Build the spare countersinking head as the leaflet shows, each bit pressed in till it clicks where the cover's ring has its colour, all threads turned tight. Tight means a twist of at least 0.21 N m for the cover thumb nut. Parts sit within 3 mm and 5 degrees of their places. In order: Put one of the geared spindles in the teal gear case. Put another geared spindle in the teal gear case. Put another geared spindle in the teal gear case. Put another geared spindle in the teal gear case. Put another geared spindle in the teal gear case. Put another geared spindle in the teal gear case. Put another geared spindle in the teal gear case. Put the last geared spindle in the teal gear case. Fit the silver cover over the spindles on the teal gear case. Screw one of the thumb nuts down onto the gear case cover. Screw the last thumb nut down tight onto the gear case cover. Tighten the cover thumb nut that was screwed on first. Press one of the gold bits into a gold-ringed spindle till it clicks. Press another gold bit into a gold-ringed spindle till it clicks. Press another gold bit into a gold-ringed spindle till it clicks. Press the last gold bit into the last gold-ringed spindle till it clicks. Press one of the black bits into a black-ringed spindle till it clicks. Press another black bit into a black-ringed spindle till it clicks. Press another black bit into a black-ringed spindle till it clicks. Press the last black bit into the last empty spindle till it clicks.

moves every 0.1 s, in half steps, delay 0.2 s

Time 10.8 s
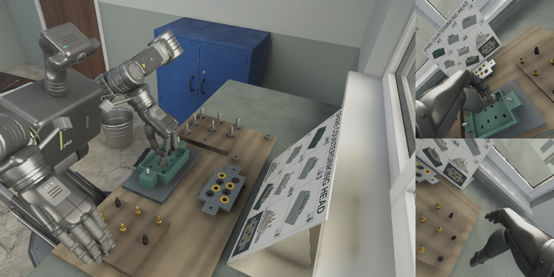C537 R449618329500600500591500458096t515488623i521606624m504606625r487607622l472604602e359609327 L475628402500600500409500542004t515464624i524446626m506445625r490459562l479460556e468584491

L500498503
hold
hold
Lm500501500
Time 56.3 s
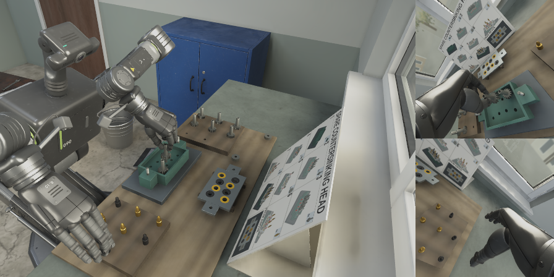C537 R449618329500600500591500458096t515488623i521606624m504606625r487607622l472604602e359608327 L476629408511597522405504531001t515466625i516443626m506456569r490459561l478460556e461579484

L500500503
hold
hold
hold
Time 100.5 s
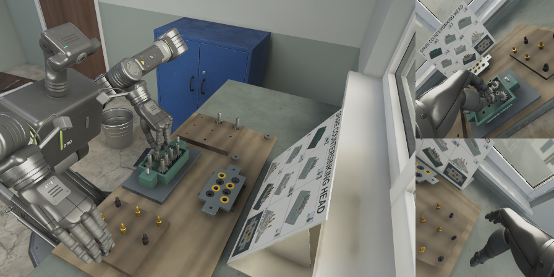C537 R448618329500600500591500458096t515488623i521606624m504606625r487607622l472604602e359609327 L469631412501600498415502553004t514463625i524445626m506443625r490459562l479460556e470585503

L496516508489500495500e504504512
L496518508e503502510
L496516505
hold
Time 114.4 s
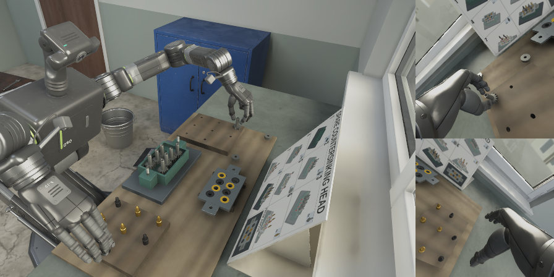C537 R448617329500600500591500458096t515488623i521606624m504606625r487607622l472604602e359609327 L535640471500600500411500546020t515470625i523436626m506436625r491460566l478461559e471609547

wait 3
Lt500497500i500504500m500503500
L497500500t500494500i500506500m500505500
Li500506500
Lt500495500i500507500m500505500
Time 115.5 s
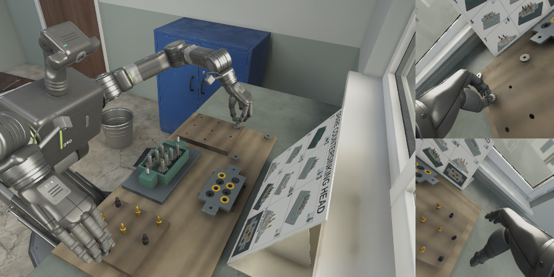C537 R448617329500600500591500458096t515488623i521606624m504606625r487607622l472604602e359609327 L535640471500600500411500546005t515464625i524445627m506443626r491460566l478461559e471609547

Li499502498r499500497l501500498
Lt501494498i500499499m500502498l500500497
L498490501t501495499i501497500r500500497
L498480501
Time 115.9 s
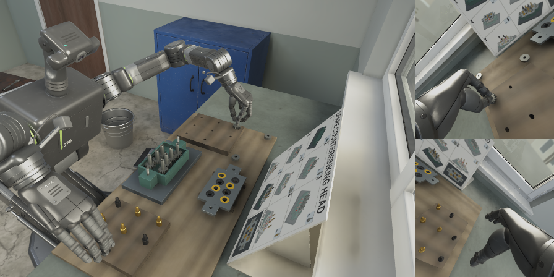C537 R448617329500600500591500458096t515488623i521606624m504606625r487607622l472604602e359609327 L535640471500600500411500546003t515464625i523450625m506443625r490460564l479461558e471609547

L498460501
L497444500
L492422496
L480410490
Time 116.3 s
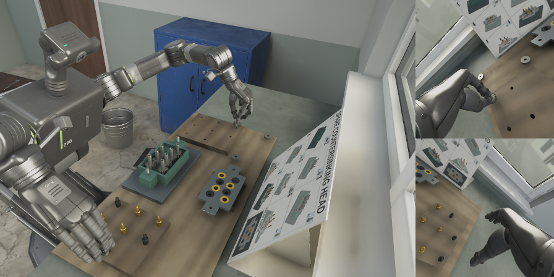C537 R449617329500600500591500458096t515488623i521606624m504606625r487607622l472604602e359609327 L535634471500600500411500546002t515464625i523450625m506443625r490460562l478461556e471607546

L457416472499498498500e492456476
L432432453
L412460440499498498500
L403480434499498498500
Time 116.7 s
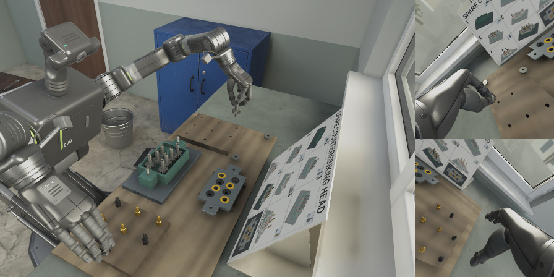C537 R448618329500600500591500458096t515488623i521606624m504606625r487607622l472604602e359609327 L526618464501600499411501546002t515464625i523450625m506443625r490460562l478461556e470600542

L402496433e497472475
L402498433500498500500e497468468
L401498431e496466461
L402498433498498501500e497466455
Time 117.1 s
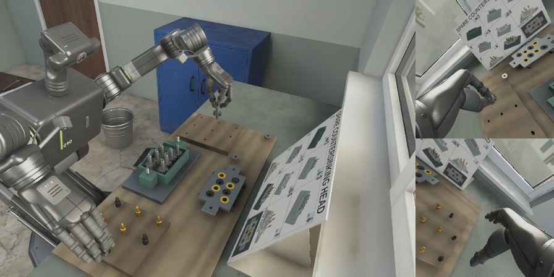C537 R448617329500600500591500458096t515488623i521606624m504606625r487607622l472604602e359609327 L510617452502600499410502544002t515464625i523450625m506443625r490460562l478461556e469594537

L399498432e495464449
L400496434497498500500e493462443
L400498434e490462435
L406502435499498498500e488462432
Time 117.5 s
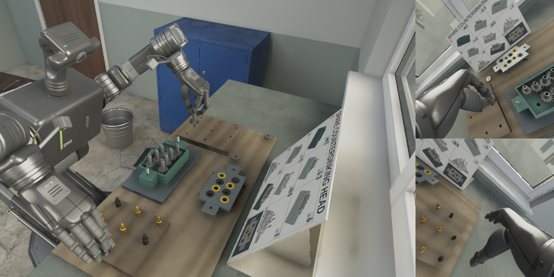C537 R448617329500600500591500458096t515488623i521606624m504606625r487607622l472604602e359609327 L490617438502600498410502543002t515464625i523450625m506443625r490460562l478461556e468587528

L420526447e494476440
L439550460t499496498i501496500m500503499r500499499l501499499e502492454
L467560482e508506474
L488550494498500501500
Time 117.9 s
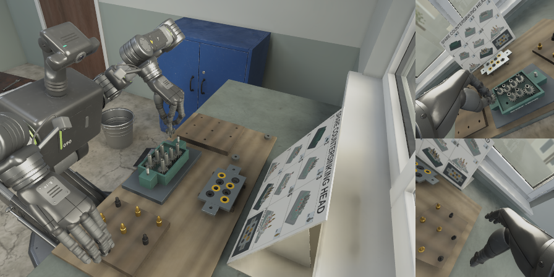C537 R448618329500600500591500458096t515488623i521606624m504606625r487607622l472604602e359609327 L475622427503600498409504542002t515464625i523450625m506443625r490459562l479461556e467581516

L500528503
L500512503
hold
hold
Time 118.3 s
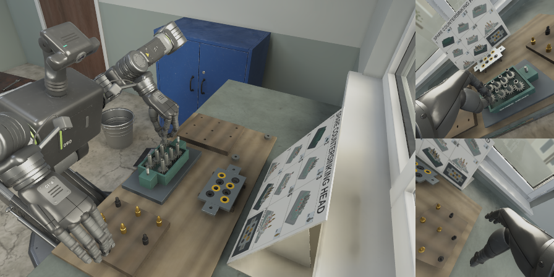C537 R448618329500600500591500458096t515488623i521606624m504606625r487607622l472604602e359609327 L473629426502600497409503542003t515464624i523450625m506442625r490459562l479460556e468583515

L500498503
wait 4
L498498504
L499498506
hold
hold
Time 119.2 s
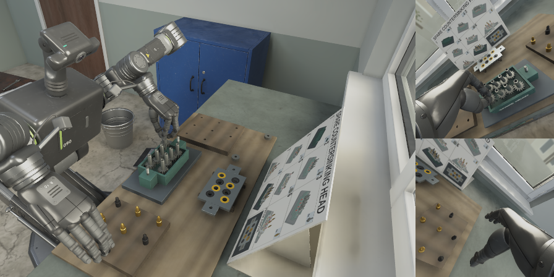C537 R448618329500600500591500458096t515488623i521606624m504606625r487607622l472604602e359609327 L473630426502600497409503542003t515464624i523450626m506442625r490459562l479460556e468583515

hold
L500498500500492500500
L500500497500486500500
L500502497
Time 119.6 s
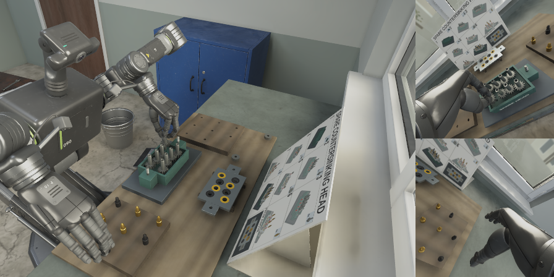C537 R448618329500600500591500458096t515488623i521606624m504606625r487607622l472604602e359609327 L473630426502600497409503542003t515464624i523450626m506442625r490459562l479460556e468583515

L499502498
L500504503
L498508504499500498500
L495512504501500494500
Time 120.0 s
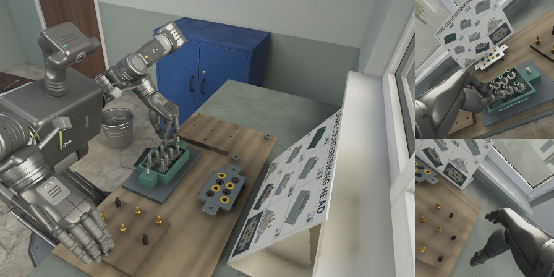C537 R448618329500600500591500458096t515488623i521606624m504606625r487607622l472604602e359609327 L473630425502600498407503537003t515464624i523450626m506442625r490459562l479460556e468583513

L493516500503500490500
L493518500
L496518501
hold
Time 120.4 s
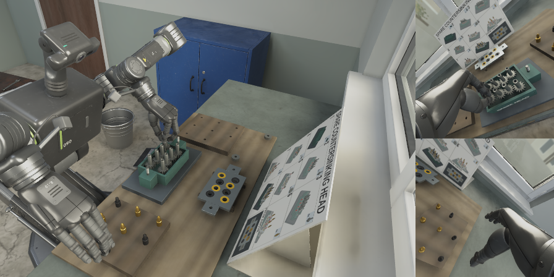C537 R448618329500600500591500458096t515488623i521606624m504606625r487607622l472604602e359609327 L473633425507600499407507537003t515464624i523450626m506442625r490459562l479460556e468582511

L500504503
Lt501496499i501496500
hold
hold
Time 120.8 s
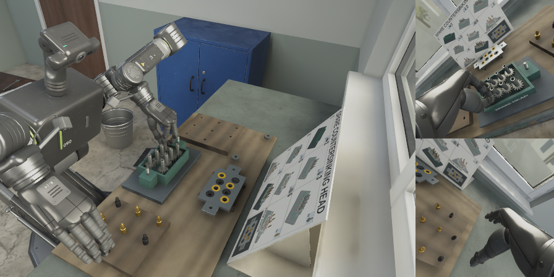C537 R448618329500600500591500458096t515488623i521606624m504606625r487607622l472604602e359609327 L473636425507600499407507537003t515464624i523450626m506442625r490459562l479460556e469583511

hold
Ri501500500r500492501l500499501
Ri502500500m501500500r500462496l502480507
Rm502500500r502437471l505448498
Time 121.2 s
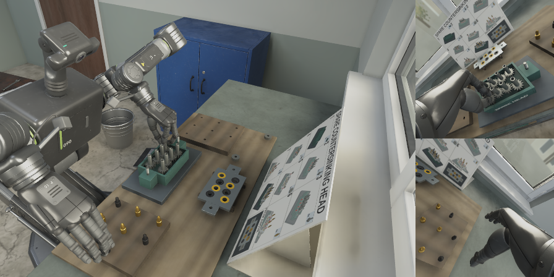C537 R448618329500600500591500458096t515488623i521606624m504606625r487605622l472604602e359609327 L473636425507600499407507537002t515463624i523450626m506442625r490459562l479460556e469583511

Ri502500500m502500500r502446450l507437471
Rr502473451l505458452
Rr501495472
Rl500500482
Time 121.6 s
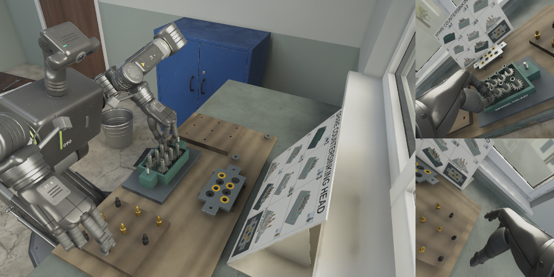C537 R448618329500600500591500458096t515488623i524605624m506606625r489540576l479538579e359609327 L473636425507600499407507537002t515463624i523450626m506442625r490459562l479460556e469583511

hold
R509498509t500505501i500492501m500494500r500500499l501500498 Lt500498500i500498501m500502500
R525500521503500498500t500511501i500486501m500489500 L500496503t500501500i500499500m500501500
R546504536505500496500t500511501i500486501m500488500 Li500499500m500499500
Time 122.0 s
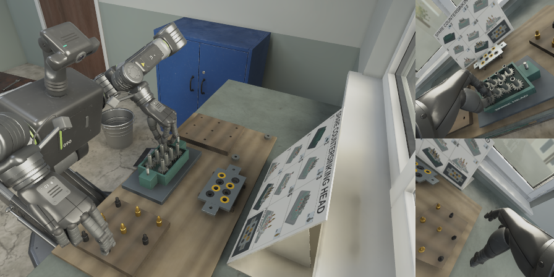C537 R449618329500600500591500458096t515489623i524603625m506605625r490540567l478538561e359608327 L473636425507600499407507537003t515464624i523450626m506442625r490459562l479460556e469583511

R564506547508500497500t500513500i500489500m500488500 L500496503t500502499i500499500m500498499
R577506555509500496500t500512500i500489500m500488500 L500482503t500502500i500498501m500497500
R582508559509500496500t500512500i500496500m500488500 L500460503t500503500i500497501m500497500
R582508562510500493500t500506500i500496500m500495500 L522450499497500500500t500508500i500488500m500492500r500500502l500500501e491490509
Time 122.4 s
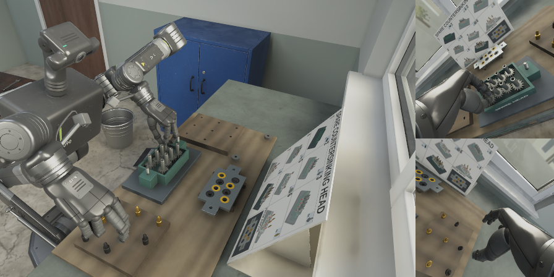C537 R460619337502600505591500458068t515504624i524586626m506589625r490540567l479539560e369606329 L473635425507600499407507537007t515466624i523448626m506440625r490459562l479460556e469583511

R582508562510500493500t500501500i500499500m501500500 L560460491492502503500t500513500i500483500m500487500l500501502e506510515
R583508561511500495500t500507500i500494500m500497500r500500498l500500499 L594476484489502508500t500517500i500479499m500484500r500501503l500501503e522530516
R586510561509500496500t500501500i500498500m500498500r500500499 L612488481487504512500t500517500i500482499m500484500r499500502e531544512
R586510561509500496500t500507500i500497500m500496500 L615494481485504511500t500511500i500487499m500490500l500500502e531546505
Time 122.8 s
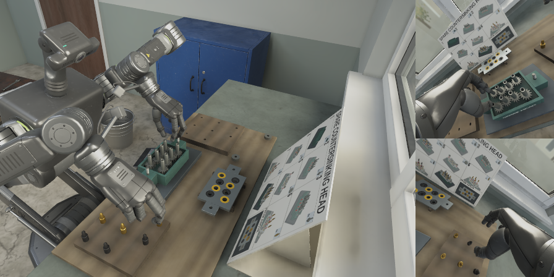C537 R477621349505599512591500458057t515511624i524582626m506584625r490540566l479539560e382604333 L483627423504600495407506537034t515478624i523431627m506428625r491459564l479461557e469584514

R583510561510500493500t500498500i500501500m500499500r500500501 L615496481484504509500t500505500m500496500r500500502e529546499
R581510560510500493500 L614494479484504509500e526542488
R579516558510500493500m500501500 L614494479484504509500e525542480
R573528553510500493500 L608506479483504510500e526546474
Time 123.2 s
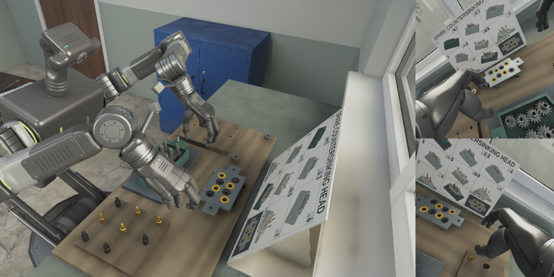C537 R494624361508598519591500459052t515513624i524580626m506581625r490540566l479539559e396604339 L506626418496599486408502539055t515488624i523419626m506418625r490459566l479461559e475592513

R563546546509500496500 L605526481483504510500e528554470
R547556535506500495500 L583548485487504509500e524552475
R532566524 L553568488e518548484
R515566514e512526499 L525572494497500500500e517540493
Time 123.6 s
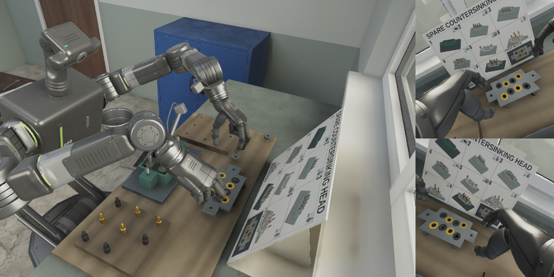C537 R507632371511596525591501459054t515512624i524581626m506582625r490540566l479539559e406607345 L526631415488596476409499542055t515488624i523418626m506418625r490459566l479461559e479601509

R505554506 L508560497e510528503
R498534501 L500538500e505518504
L496520501
hold
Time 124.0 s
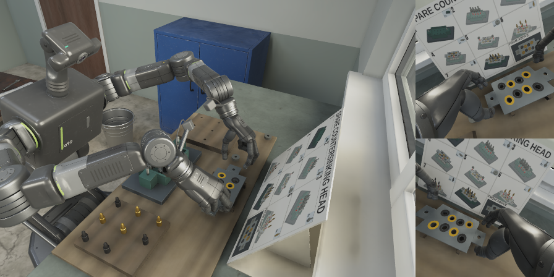C537 R510643373512596525591500459054t515512624i524581626m506582625r490540566l479539559e407611344 L529643414488596475409500542055t515488624i523418626m506418625r490459566l479461559e482607509

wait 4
L497496500
R496498501
hold
hold
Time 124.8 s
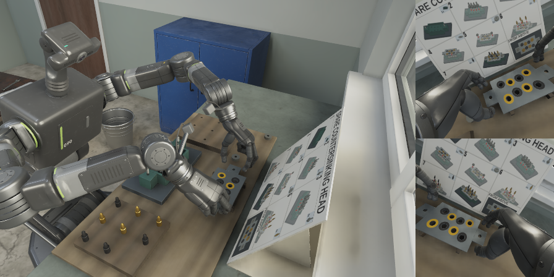C537 R510644373512596525591500459054t515512624i524581626m506582625r490540566l479539559e407611344 L529644413488596475409500542055t515488624i523418626m506418625r490459566l479461559e482607509

hold
R502506499 L497506500
R503514498 L497514500
R503522500 L498522501
R501522502 L498522501
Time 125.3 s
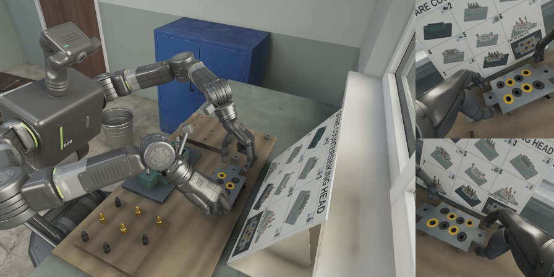C537 R510645372512596525591500459054t515512624i524581626m506582625r490540566l479539559e407612344 L529645413488596475409500542055t515488624i523418626m506418625r490459566l479461559e482608509

R498518501 L498518501
R497512500 L498510501
hold
L498500501
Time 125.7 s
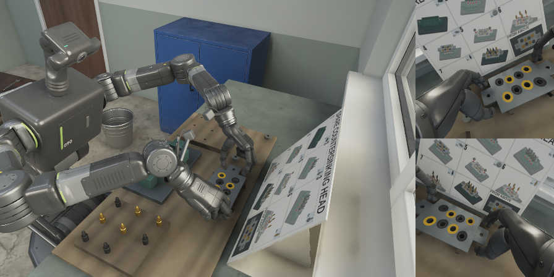C537 R510649372512596525591500459054t515512624i524581626m506582625r490540566l479539559e408614343 L529649413488596475409500542055t515488624i523418626m506418625r490459566l479461559e482610509

hold
hold
hold
Rt500505500i500495500m500495500 Lt500494500i500505500m500505500
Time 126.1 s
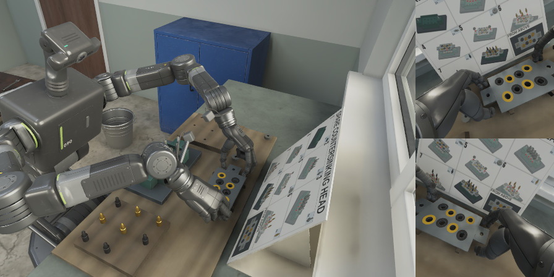C537 R510650372512596525591500459054t515512624i524581626m506582625r490540566l479539559e407614343 L529650413488596475409500542055t515488624i523418626m506418625r490459566l479461559e482610509

hold
Rt500505500i500495500m500495500 Li500505500m500505500
Rt500504500i500494500m500495500 Lt500496500i500505500m500505500
Rt500504500i500494500m500495500 Lt500496500i500505500m500505500
Rt500504500i500494500m500495500 Li500506500m500505500
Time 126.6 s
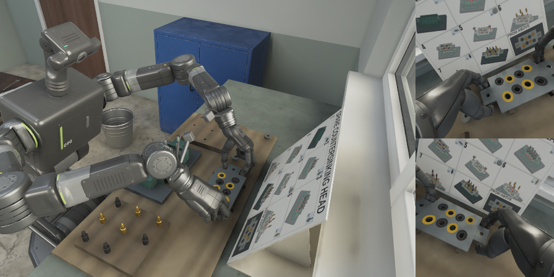C537 R510650372512596525591500459043t515517624i524575626m506576625r490540566l479539559e407614343 L529650413488596475409500542043t515482624i523424626m506424625r490459566l479461559e482610509

Rt500504500i500494500m500495500 Lt500496500i500506500m500505500
Rt500499500i500499500m500495500 Lt500499500i500501500m500501500
Rt500504499i499496499m500498499 Lt501491499i500504499m500504499r500500498l500500499
Rt501514497i499493498m500496498r500501498l500501498 Lt501483496i499507498m500507497r500500497l500500497
Rt501522495i499489497m500493497r500500497l501500497 Lt502478494i499511497m499510496l501500497
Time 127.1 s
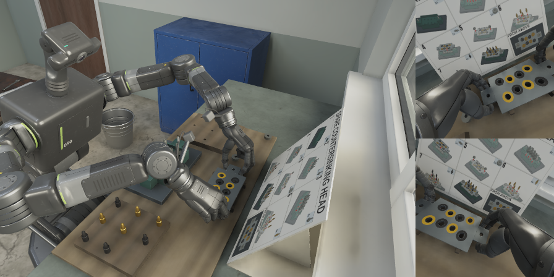C537 R510650372512596525591500459038t515518625i524571626m506570626r490540566l479539559e407614343 L529650413488596475409500542037t515481624i524428626m506428626r490459566l479461559e482610509

Rt502523495i499489497m500491497l501500497 Lt502479495r500500497
R498494501t502523495i499488497m500490497r500500497l501501497 L498494501t502478495i499512498m499511497r500500497l501499498
R498490501r500500497l501501498 L498488501m500511497l500500498
R498476501r500500497l500500498 L497476502r500500497l500500498
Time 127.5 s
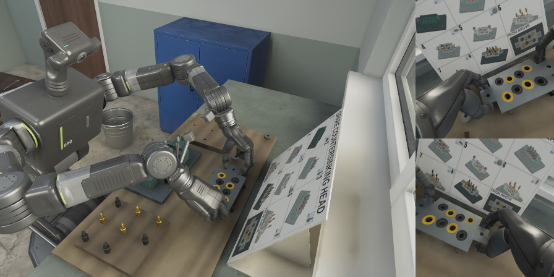C537 R510650372512596525591500459035t515520624i524570626m507570625r490540563l479539556e408614343 L529650413488596475409500542035t515479624i524429625m506429625r490459562l479460556e482610509

R497458502r500500497l500500498 L497458502i499511497l500500498
R494438502 L494438502r500500497l500499498
R491422504r500501497l500501498 L492422503
R475414510 L477416509e487462499
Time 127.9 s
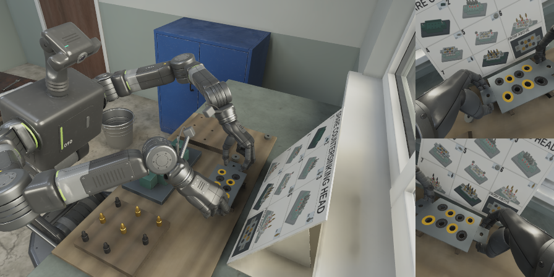C537 R510643372512596525591500459035t515520624i524570626m507570625r490540559l479540553e408611344 L529643413488596475409500542035t515479624i524430626m506430625r491460559l479460553e482608509

R453418524 L455416523r499499498l500499498e482458520
R429434534r500501499l500501499 L429434534e482462543
R412460542 L413462543e484474556
R402482546 L402484546r500498499
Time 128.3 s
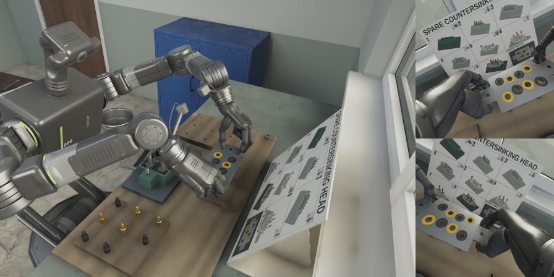C537 R500627377512596525591499458035t515520624i524570626m507570625r490541557l478541552e403604344 L519627418489596475409500542035t515479624i524430625m506430625r490459557l478459551e478600513

R399494548r499501499 L399492548
R399498548 L399496548
R399498548e450492479 L399498548
R404500545e454490484 L405500546
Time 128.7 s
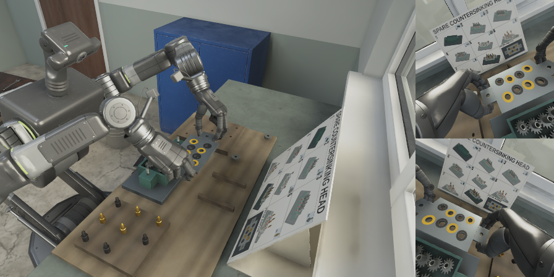C537 R481626386512596525591499458035t515520624i524570626m507570625r490542556l478542551e392602338 L500626427489596475409501542035t515479624i524430625m506430625r490457556l478458551e475597526

R413502541e462490488 L415502542e481492541
R438510530 L436510531
R461520518 L461520518
R483522507 L483522507
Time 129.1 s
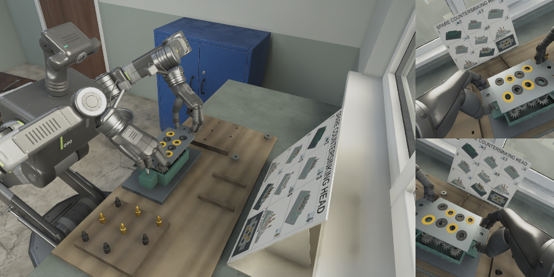C537 R467627392512596525591499458035t515520624i524570626m507570625r490542556l478542551e384600335 L486627433489596475409501542035t515479624i524430625m506430625r490457556l478458551e471596535

R494516502 L495516504
R498504501501500502500
hold
hold
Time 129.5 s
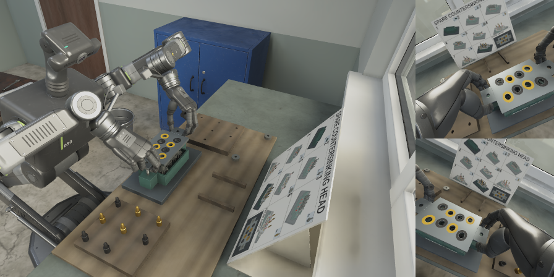C537 R465631393512596525591500458035t515520624i524570626m507570625r490542556l478542551e383602334 L484631434488596475409500542035t515479624i524430625m506430625r490457556l478458551e472597536

hold
hold
R499500498 L500502500
R499504498 L499504498
R497504500 L499506498
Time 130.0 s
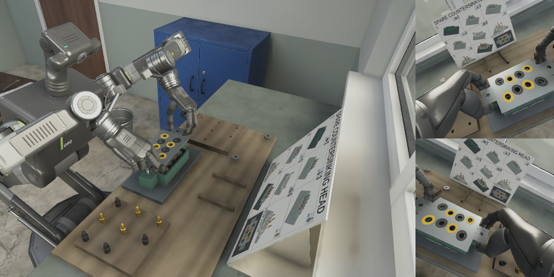C537 R465631393511596525591500458035t515520624i524570626m507570625r490542556l478542551e384602334 L484631434488596475409500542035t515479624i524430625m506430625r490457556l478458551e472597536

R497502500 L498502501
R498502501 L498502501
R498506501 L498504501
R498506501 L498506501
